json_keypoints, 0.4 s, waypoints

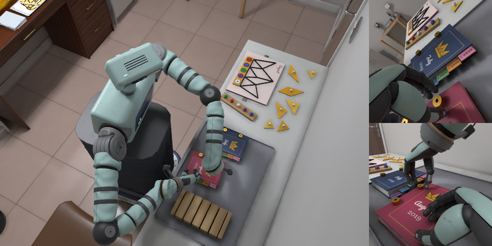R 373 -126 48, -15 69 -71, 97 23 1, 23, tips 13 22 104, 20 57 105, 5 57 105. L 468 -36 48, 0 0 -100, 13 -99 0, 23, tips 12 -21 105, 20 -57 105, 5 -57 105. Base. Camera 547 -639 1438, -18 46 -87, 94 33 -2
{"right": {"points": [391.0, -209.0, 132.5, 352.3, -130.6, 47.6, 393.8, -121.1, 48.2], "thumb": [12.8, 21.9, 104.1], "index": [19.5, 56.7, 104.9], "middle": [5.2, 57.3, 105.5]}, "left": {"points": [468.2, -35.5, 167.8, 470.7, -57.2, 47.9, 465.2, -14.1, 47.8], "thumb": [12.4, -21.1, 104.5], "index": [20.0, -57.3, 105.3], "middle": [5.3, -57.0, 104.9]}, "base": [0.0, 0.0, 0.000]}

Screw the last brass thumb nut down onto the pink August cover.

{"right": {"points": [391.1, -208.2, 128.8, 351.6, -130.2, 43.8, 394.7, -120.7, 43.9], "thumb": [12.5, 22.3, 104.2], "index": [19.5, 56.5, 104.9], "middle": [3.9, 61.8, 107.7]}, "left": {"points": [468.4, -35.4, 168.3, 486.8, -48.4, 48.4, 450.2, -24.0, 48.2], "thumb": [12.6, -20.7, 104.6], "index": [19.7, -57.7, 105.4], "middle": [5.3, -57.1, 104.9]}}
